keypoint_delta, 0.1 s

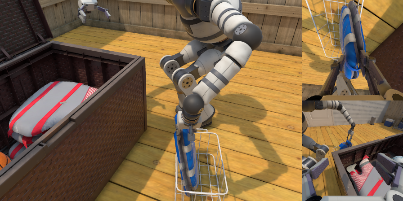R -270 357 1267, 49 43 -76, -81 -9 -58, 120. L 129 681 774, -2 91 42, -100 -1 -3, 40. Camera 1010, -1 56 83, 100 1 0

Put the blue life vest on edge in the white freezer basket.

R500500500 L499505500512501500492500499
